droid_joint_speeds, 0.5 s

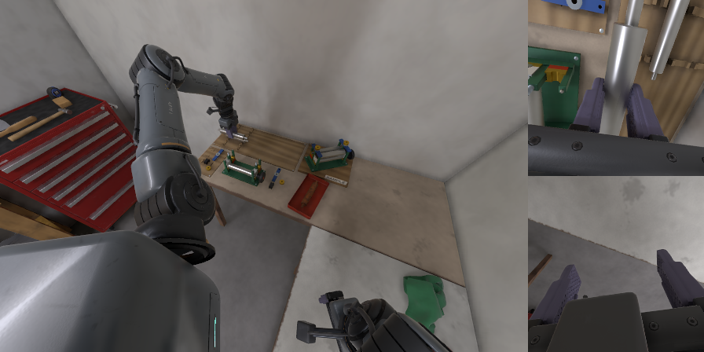R joints 135 0 -119 122 -43 25 -149, 319 23 243, 0 0 -100, 0 -100 0, 94. L joints 34 114 -84 73 -41 28 33, 114 844 151, 7 12 -99, 54 83 14, 29. Torso joints 644. Base. Head 82 52. Camera 171 74 754, 9 61 -79, 99 -14 0

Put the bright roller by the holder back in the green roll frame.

[0.00, 0.00, 0.00, 0.00, 0.00, 0.00, 0.00, 0.00, 0.01, 0.15, 0.26, 0.69, -0.29, -0.25, 0.34, 1.00, 0.000, 0.000, 0.000, 0.000, 0.00, 0.00]
